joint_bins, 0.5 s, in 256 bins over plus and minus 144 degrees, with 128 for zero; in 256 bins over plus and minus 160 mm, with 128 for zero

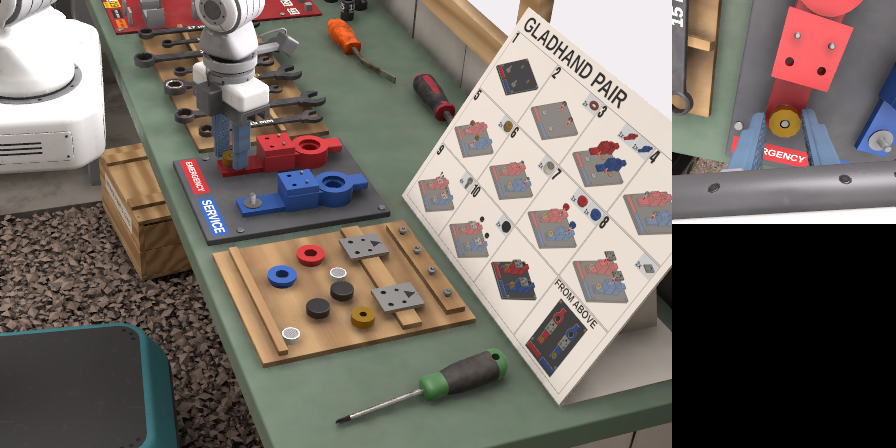R joints 40 19 135 0 26 111, 339 -232 39, 1 0 -100, 49 -87 0, 32. Torso joints 500. Base. Camera 193 -1447 775, 20 80 -57, 98 -20 5

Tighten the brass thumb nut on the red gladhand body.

128 128 128 128 128 80 46 128 128 128 128
